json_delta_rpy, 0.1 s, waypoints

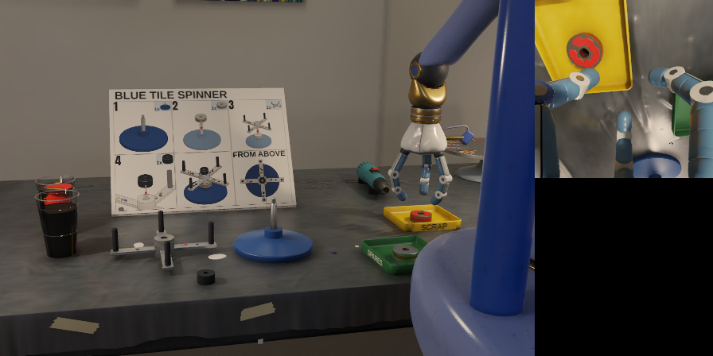R 541 71 80, 1 -1 -100, -91 41 -2, 56, tips 0 -36 146, 31 18 147, -31 18 147. Base. Camera -597 384 395, 97 0 -24, 0 -100 1

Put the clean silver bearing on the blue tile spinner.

{"arm": {"position": {"x": -72.5, "y": 25.1, "z": -0.3}, "rotation": {"roll": 0.2, "pitch": 0.4, "yaw": 0.5}, "thumb": {"thumb_x": 0.0, "thumb_y": 0.5, "thumb_z": -0.1}, "index": {"index_x": 0.1, "index_y": 0.2, "index_z": -0.1}, "middle": {"middle_x": 0.0, "middle_y": 0.3, "middle_z": -0.1}}, "base": {"forward": 0.1, "left": -0.1, "turn_left": 0.0}}
